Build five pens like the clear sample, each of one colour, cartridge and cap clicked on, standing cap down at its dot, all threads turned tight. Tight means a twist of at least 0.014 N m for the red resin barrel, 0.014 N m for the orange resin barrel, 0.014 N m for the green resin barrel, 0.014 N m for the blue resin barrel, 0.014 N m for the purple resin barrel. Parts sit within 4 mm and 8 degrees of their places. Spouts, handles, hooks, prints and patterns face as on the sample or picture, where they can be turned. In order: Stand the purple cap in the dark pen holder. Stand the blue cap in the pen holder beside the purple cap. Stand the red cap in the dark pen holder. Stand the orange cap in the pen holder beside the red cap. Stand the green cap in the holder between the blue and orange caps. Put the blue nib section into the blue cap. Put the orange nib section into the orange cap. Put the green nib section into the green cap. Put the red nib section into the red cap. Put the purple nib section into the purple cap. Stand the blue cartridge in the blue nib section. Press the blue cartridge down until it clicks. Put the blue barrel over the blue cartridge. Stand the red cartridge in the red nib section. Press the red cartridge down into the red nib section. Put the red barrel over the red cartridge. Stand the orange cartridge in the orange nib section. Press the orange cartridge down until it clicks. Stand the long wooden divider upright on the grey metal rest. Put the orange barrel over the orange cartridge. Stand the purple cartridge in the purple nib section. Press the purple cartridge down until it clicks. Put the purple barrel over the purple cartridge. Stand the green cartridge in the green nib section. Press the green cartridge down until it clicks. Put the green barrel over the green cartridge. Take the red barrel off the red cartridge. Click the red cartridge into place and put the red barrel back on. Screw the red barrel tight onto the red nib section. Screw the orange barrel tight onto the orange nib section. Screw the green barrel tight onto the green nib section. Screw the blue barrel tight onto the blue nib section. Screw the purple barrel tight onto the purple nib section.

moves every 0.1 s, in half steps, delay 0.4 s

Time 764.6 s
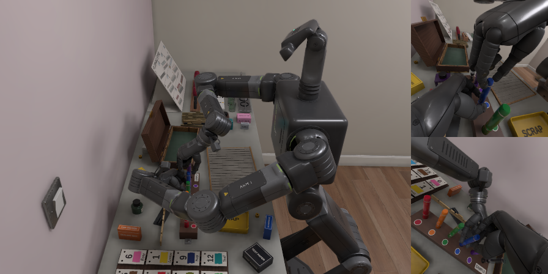C534 R487705502500600500400500492007t506531624i524561626m507545577r491540569l479539561e504657583 L487725501574567499499500400003t516466624i516442626m507455563r490457556l478458551e504679427

Rt508504499i496494498
Ri496495498
Rt507504499
Rt507505498i496495497
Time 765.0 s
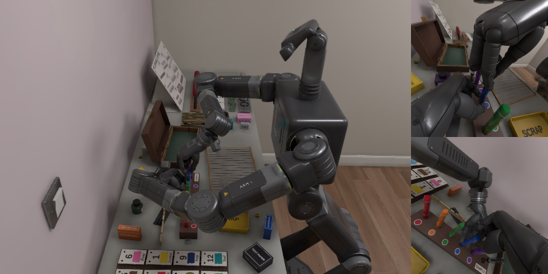C534 R487705502500600500400500492000t506539624i526554625m507545577r491540569l479539561e504657583 L487725502574567499499500400003t516466624i516442626m507455563r490457556l478458551e504679427

Rt508506498i496494497
Rt509506498i496494497
Ri496493497
Rt507508497
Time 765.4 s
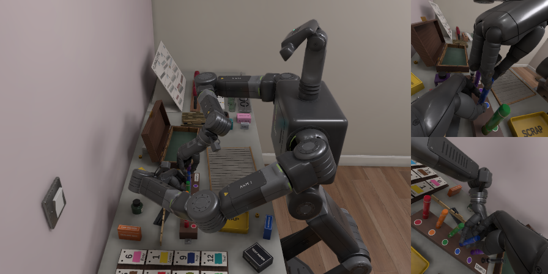C534 R487705502500600500400500492000t508536624i523556626m507545577r491540569l479539561e504657583 L487725502574567499499500400003t516466624i516442626m507455563r490457556l478458551e504679427

hold
Rt501499500i499501500
Rt500496500i499504500
Rt499495500
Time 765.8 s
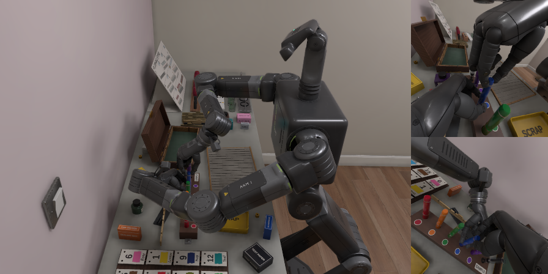C534 R487705502500600500400500492003t515534625i517558626m507545577r491540569l479539561e504657583 L487725502574567499499500400003t516466624i516442626m507455563r490457556l478458551e504679427

Rt496497500i503502500
Rt491500500i508499500
Rt488504500i511496500
Rt489506500i510494500
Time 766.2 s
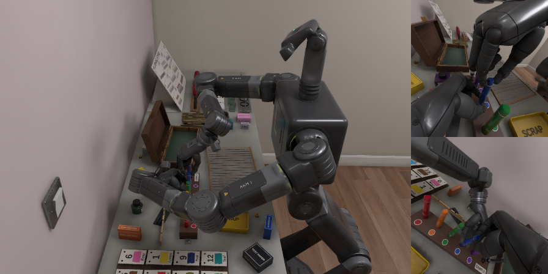C534 R487705502500600500400500492008t516531624i515562626m507545577r491540569l479539561e504657583 L487725502574567499499500400003t517466624i516442626m507455563r490457556l478458551e504679427

Rt496507499i504493499
Rt503508499i498492498
Rt508509499i495490498
Rt508506500i495493498
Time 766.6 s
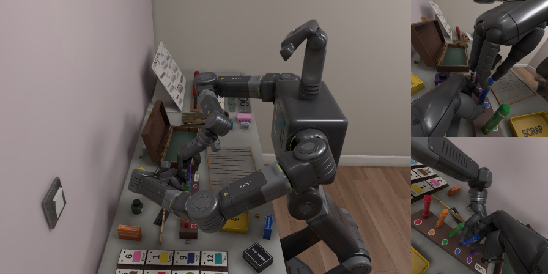C534 R487705502500600500400500492005t505532624i526559626m507545577r491540569l479539561e504657583 L487725502574567499499500400003t516466624i516442626m507455563r490457556l478458551e504679427

Rt507504500
R503500500t507504499i497495497
Ri496495498
Rt508505498
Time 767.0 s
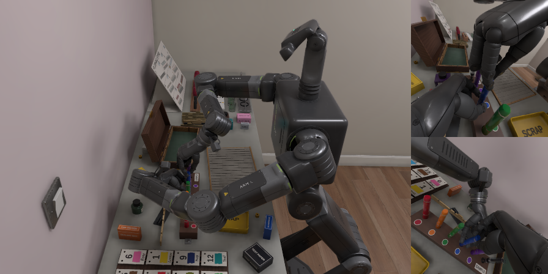C534 R487705502500600500400500492000t506538624i525554626m507545577r491540569l479539561e504657583 L487725502574567499499500400002t516466624i516442626m507455563r490457556l478458551e504679427

Rt508506498i495494498
Rt508507498i496493497
Rt507508498
Rt506509497
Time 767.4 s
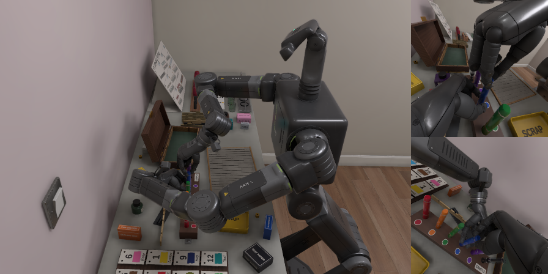C534 R487705502500600499400500492000t509535625i521556626m507545577r491540569l479539561e504657583 L487725502574567499499500400002t516466624i516442626m507455563r490457556l478458551e504679427

Rt503500499i499500499
Rt501497499i499503499
Rt500495500i499504500
Rt498496500i501503500
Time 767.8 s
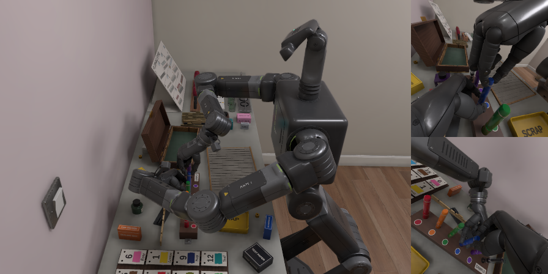C534 R487705502500600500400500492003t515533625i516558626m507545577r491540569l479539561e504657583 L487725502574567499499500400003t516466624i516442626m507455563r490457556l478458551e504679427

Rt493499500i506500500
Rt489503500i511497500
Rt488506500i511494500
Rt493507500i506493500
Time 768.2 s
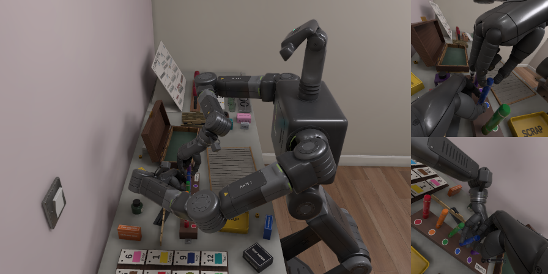C534 R487706502500600500400500492009t516529624i516562626m507545577r491540569l479539561e504657583 L487725502574567499499500400003t516466624i516442626m507455563r490457556l478458551e504679427

Rt500508500i500492499
Rt506509499i496491498
Rt508508499i495491497
Rt507504499i496494498
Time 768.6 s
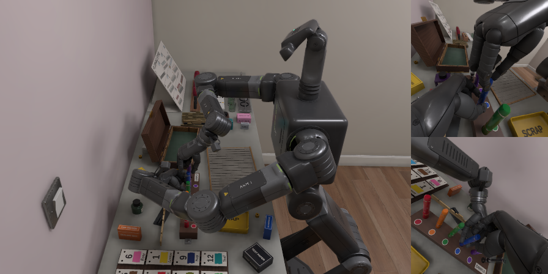C534 R487706502500600500400500492003t503534624i528558626m507545577r491540569l479539561e504657583 L487725502574567499499500400002t516466624i516442626m507455563r490457556l478458551e504679427

Rt507503499i496495498
Rt507504499
Rt508505498i496495497
Ri496494497
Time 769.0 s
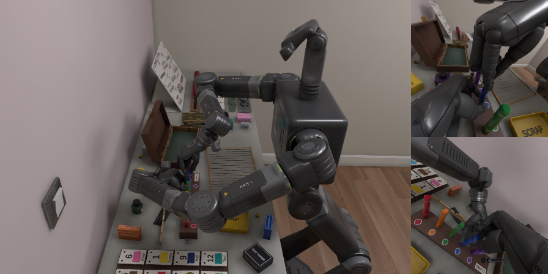C534 R487706502500600500400500492000t506538624i525554626m507545577r491540569l479539561e504657583 L487725502574567499499500400002t516466624i516442626m507455563r490457556l478458551e504679427

Rt508506498i495494497
Rt508507498i496493497 Lt500492498i501511496
hold
Rt507508497
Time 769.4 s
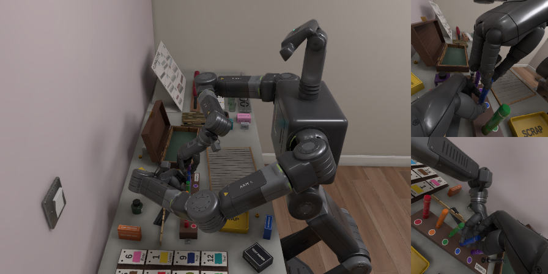C534 R487706502500600500400500492000t510535624i521557626m507545577r491540569l479539561e504657583 L487725502574567499499500400002t516466624i516442626m507455563r490457556l478458551e504679427

Rt503505498i500494498
Rt503499499i500500499
Rt502494500i499504500
Ri499504500
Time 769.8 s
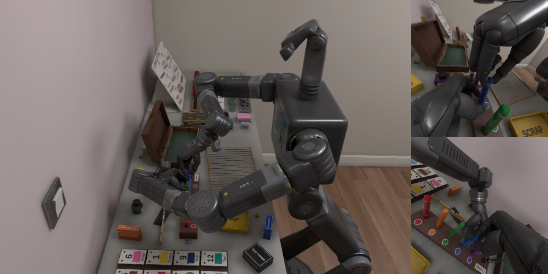C534 R487706502500600500400500492002t514534624i516558626m507545577r491540569l479539561e504657583 L487725502574567499499500400002t516466624i516441626m507455563r490457556l478458551e504679427

Rt500496500
Rt499498500i500501500
hold
Rt501500500
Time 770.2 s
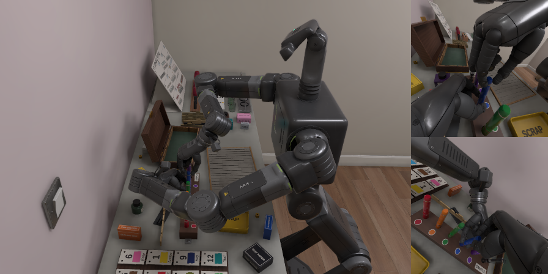C534 R487706502500600500400500492008t517530624i516562626m507545577r491540569l479539561e504657583 L487725502574567499499500400002t516466624i516441626m507455563r490457556l478458551e504679427

Rt500501500m500499499r500500499l500500499
Rt499501501i500501500m500499498r499500497l500500498
hold
Rt499499501i500503500m500499498 Lt501495499i501506498
Ri499502500 Lt500499500i500501500
Rt500499500 Lt500501500i500499500
Lt500501500i500498500
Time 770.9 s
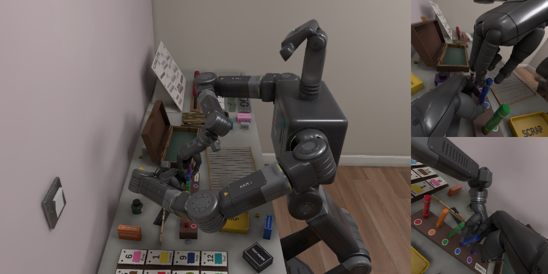C534 R487706502500600500400500492010t516529624i516563626m507544576r490540567l479539560e504657583 L487725502574567499499500400002t516466624i516442626m507455563r490457556l478458551e504679427

Lt500502500i500498500
Lt500502500i499497500
Lt500504500i499495500m500500502r500501502l500501501
Lt500503500m500501507r500502506l501502505
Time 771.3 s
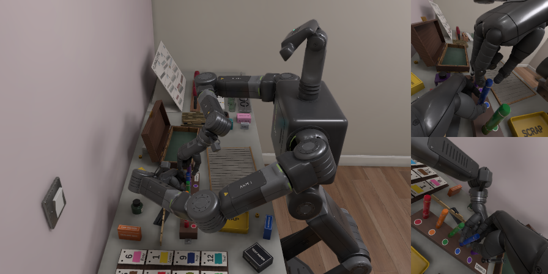C534 R487706502500600500400500492011t515528625i515565626m507543574r490540566l479539559e504657583 L487725501574567499499500400006t515468625i516440626m507455563r490457556l478458551e504679427

Lm500500505r500502504l500501503
Lm500503505r500503504l501502506
R501494499 Lm500502504r500502504
R501488499
R500474500e497480500 L500496500
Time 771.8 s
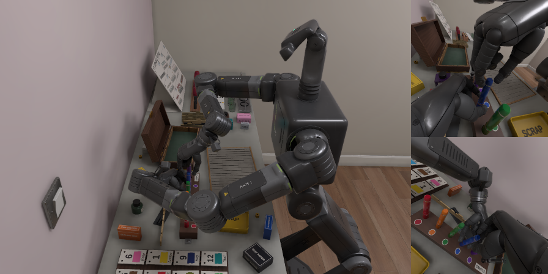C534 R487706502500600500400500492011t515528625i515565626m507543574r490540566l479539559e504657583 L487725501574567499499500400011t515472625i515435626m507456567r490459559l478460554e504679427

R501456501e496470502 L497494500m499499502r500500502l500500501
R501452501e496468502 L494488500
R503472500e497482500 L489484500r500499501
Re500496500 L482474502m500499501r500499501l501500501
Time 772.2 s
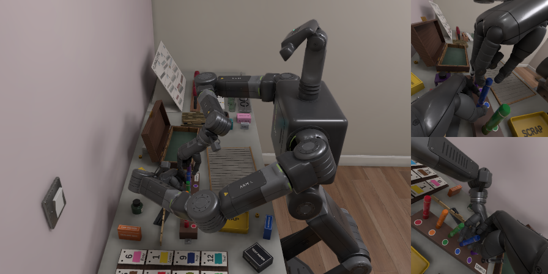C534 R487704501500600500400500492011t515528625i515565626m507543574r490540566l479539559e504656583 L487725502574567499499500400010t515472625i515434626m507458571r490461564l478461558e504679427

L472466501m500499501
L473466502
R503498500 L484480499
hold
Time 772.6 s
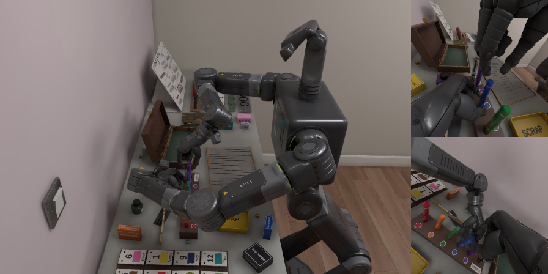C534 R487698502500600500400500492011t515528625i515565626m507543574r490540566l479539559e503652583 L485723501574567499499500400011t515472625i515434626m506457573r490460565l478461559e503678429

Lm500500501
hold
R501496499 L503498500
R500484506 L500486503
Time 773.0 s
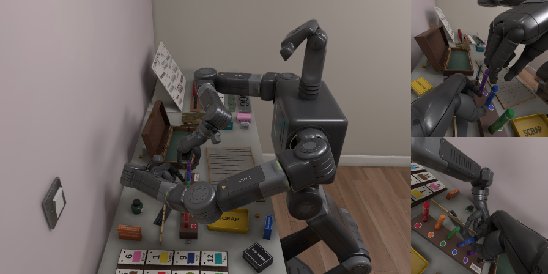C534 R487698502500600500400500492011t515528625i515565626m507543574r490540566l479539559e503652583 L480718502574567499499500400011t515472625i515434626m506457574r490460566l479461560e502675431

R502468516 L497472511
R501464545 L488460536500502500500
R503474572 L483462558
R503506572 L493490565
R502532549 L511526555
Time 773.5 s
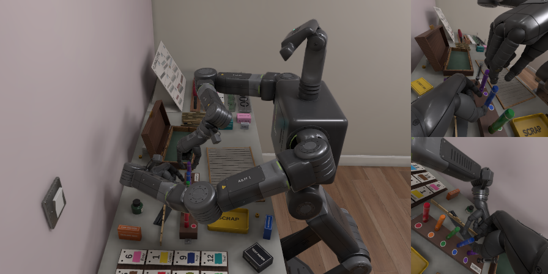C534 R487696502500600500400500492011t515528625i515565626m507543574r490540566l479539559e504651584 L480717502574567499499500400011t515472625i515434626m506457574r490460566l479461560e501674431

R502536518 L522544532
R501516501 L520536511500500500500e506516506
Re499494499 L513520498e501506496
hold
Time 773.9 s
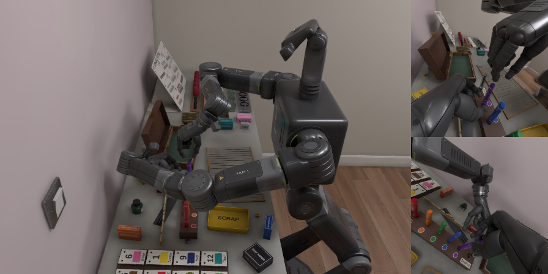C534 R487694514500600499400500492011t515528625i515565626m507543574r490540566l479539559e510651596 L478713512574567498498500400011t515472625i515434626m506457574r490460566l479461560e500672443

hold
hold
L503498500
L504498498
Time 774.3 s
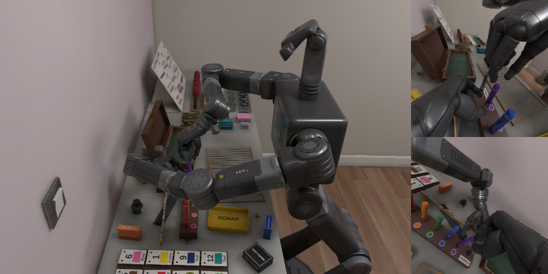C534 R487698515500600500400500492011t515528625i515565626m507543574r490540566l479539559e510652597 L481719515574567498498499400011t515472625i515434626m506457574r490460566l479461560e500674444

R500512497 L514508497
R501528496501498501500 L524520495500498500500
R501536496 L530528495
R503530497 L528526497
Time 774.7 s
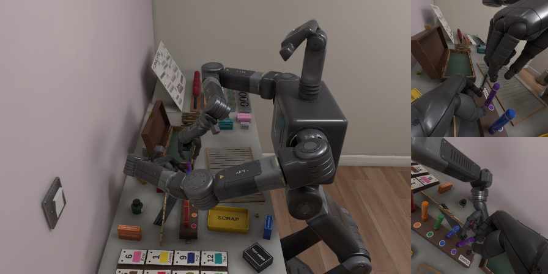C534 R487698516500600499400500492011t515528625i515565626m507543574r490540566l479539559e510651597 L481719515574567498498499400011t515472625i515434626m506457574r490460566l479461560e500674444

R501516499 L520514500
hold
hold
hold
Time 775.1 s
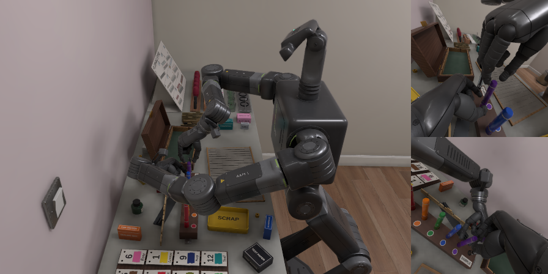C534 R487703515500600500400500491011t515528625i515565626m507543574r490540566l479539559e511655597 L485723515574567499499499400011t515472625i515434626m506457574r490460566l479461560e502678440

Rt500507500i501494500 Lt500495500i501507500
hold
Ri501494500 Lt500495500i501507500
Rt500506500i501494500 Lt500495500i501507500
Rt500505498i500495498 Lt500497499i501505498
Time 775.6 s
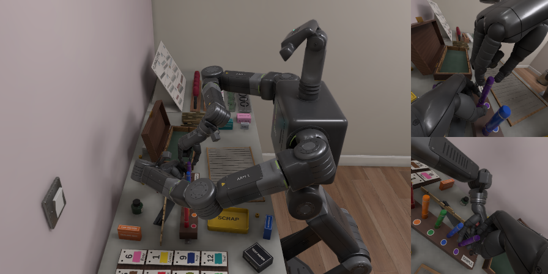C534 R487705515500600500400500491011t515528625i515565626m507543574r490540566l479539559e511656597 L487725515574567499499499400011t515472625i515434626m506457574r490460566l479461560e502679439

Rt500509497i501492497m500500498r500501498l500500498 Lt500493498i501509497m500500498r500500498l500500498
Rt501513495i502488495m500500497r500500497 Lt501488496i502512495m500500497r500500497
Rm500500497l501500497 Ll501500497
Ri502488496m500500497r500500497 Lt501487496i502512496m500500497r500500497l501499497
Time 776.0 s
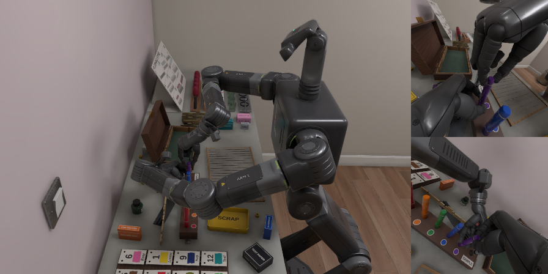C534 R487704515500600500400500491003t515534626i516560626m507543574r490540566l479539559e511656597 L487725515574567499499499400004t515468625i516441627m506457574r490460566l479461560e502679439

Rm500500497r500500497l501501497 Lm500500497r500500497
Rm500500497 Lm500500497l500500498
Rm500500497r500500497l500500498 Lm500500497r500500497l500500498
Rm500500497l500500498
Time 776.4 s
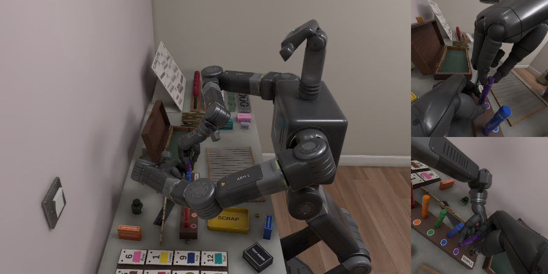C534 R487704515500600500400500491002t515535624i516559625m507543571r490540563l479539557e511656597 L487725515574567499499499400003t515467624i516442626m506457572r490460563l479461557e502679439

Rt501508498i501493498m500500501r500500501l500500501 L501498499i502513496m500500497r500499497l500499498
Rt500500499i500501499m500500503r500500503
Rt500495500i500505500m500500504r500500504l501500503 Lm500500497r500499498l500499498
Rt497496500i503504500m500500504r500500503l501500503
Rt493498500i507501500r500500503 Lm500499497r500499499l500499498
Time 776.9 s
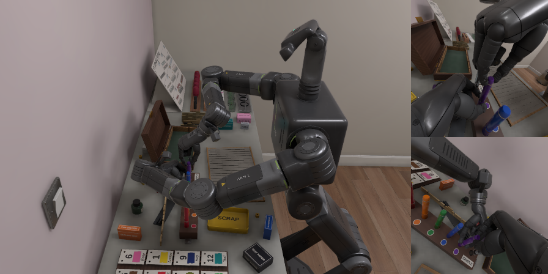C534 R487704515500600500400500491002t515535624i516560625m507544567r490540560l479540554e511656597 L487725515574567499499499400003t515467624i516442626m506456567r490460559l479460554e502679439

Rt489503500i510496500m500500503l500500502
Rt490506500i510494500r500500502
Rt495507500i505493500l500500501 Lr499499499
Rt501508500i499492499m500501501l500500501
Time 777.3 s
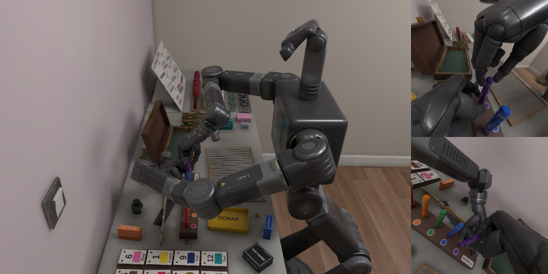C534 R487704515500600500400500491008t512531624i519564626m507543572r490540564l479540557e511656597 L487725515574567499499499400002t515467624i517443626m506456564r490459557l478459552e502679439

Rt506509499i495491498r500500501
Rt507508499i495491498m500501501
Rt507504500i497496499r500500501l501500501
Rm500500501
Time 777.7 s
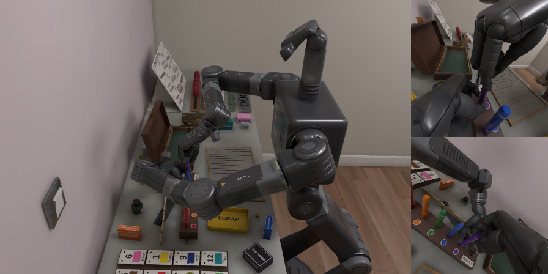C534 R487704515500600500400500491000t504538624i527557626m507544574r490540566l479540559e511656597 L487725515574567499499499400002t515466624i517443626m506455563r490458556l478458551e502679439

Rt505501499i498500499r500500501
Rt505501498i497500499
Rt505501498i496500499 Lt502489497r500499500
Rt505502499
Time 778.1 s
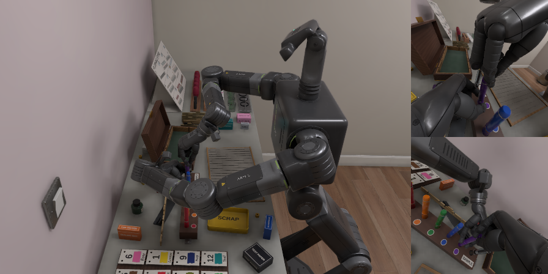C534 R487704515500600500400500491000t510542625i523550624m507545575r490540567l479540560e511656597 L487725515574567499499499400002t515466624i517443626m506455563r490458556l478458551e502679439

Rt504502499i497501500
Rt505503499
hold
Rt502492501i498510502
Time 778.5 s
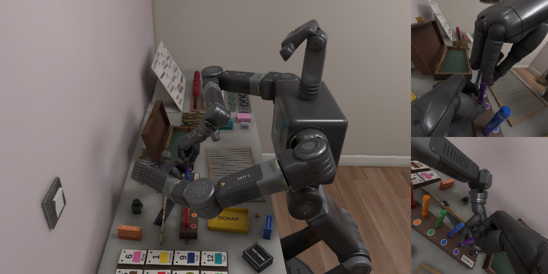C534 R487704515500600500400500491000t513541623i519551623m507544576r490540568l480540560e511656597 L487725515574567499499499400001t516465624i517442626m506455563r490457556l478458551e502679439

Rt502490501i498512502
Rt500490501i499511502
Rt494495500i504506501
Rt489501500i509499500m500500501
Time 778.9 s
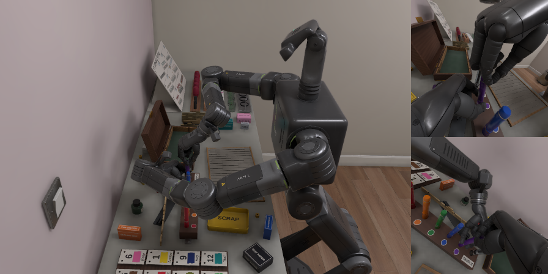C534 R487704515500600500400500491000t515540623i517553624m507544576r490540568l480540560e511656597 L487725515574567499499499400001t516464624i517442626m506455563r490457556l478458551e502679439

Rt487505500i511495500
Rt492507500i508494500
Rt499508500i502493500l500500501
Rt505509499i497492498
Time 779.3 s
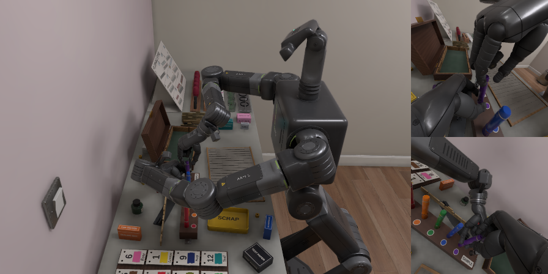C534 R487704515500600500400500491008t511531624i520563626m507544576r490540568l480540560e511656597 L487725515574567499499499400001t516465624i517442626m506455563r490457556l478458551e502679439

Rt508509499i495491498
Rt507504499i496495498
Rt505502500
Rt504501499i498500499
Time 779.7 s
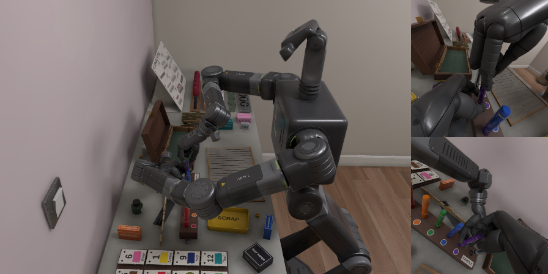C534 R487704515500600500400500491000t505540624i527555625m507544576r490540568l479540561e511656597 L487725515574567499499499400001t516465624i517442626m506455563r490457556l478458551e502679439

Rt504501499i497500500
Rt505501499i497501500
Rt505501499i497501500
Rt505502499i497500500
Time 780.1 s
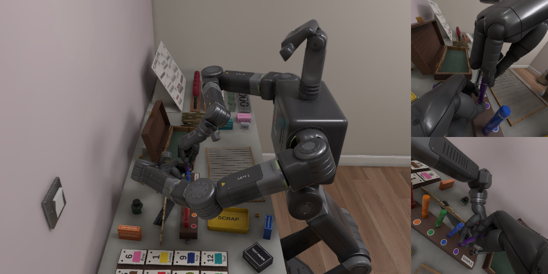C534 R487704515500600500400500491000t511542624i523550623m507544576r490540568l479540561e511656597 L487725515574567499499499400001t516465624i517442626m506455563r490457556l478458551e502679439

Rt505502499i497500500 Lt502491497i501513495
hold
Rt503493501i498509502
Rt503490501i498512502
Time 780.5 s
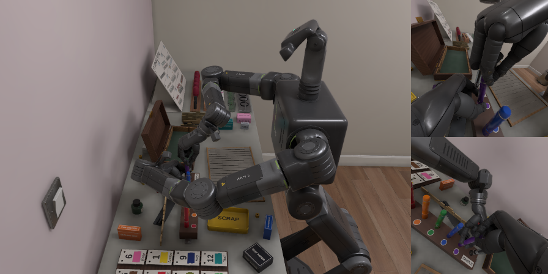C534 R487704515500600500400500491000t513541623i519551623m507544576r490540568l479540561e511656597 L487725515574567499499499400001t516465624i517442626m506455563r490457556l478458551e502679439

Ri498512502
Rt497494500i502509501
Rt491499500i507502500
Rt488504500i511496500
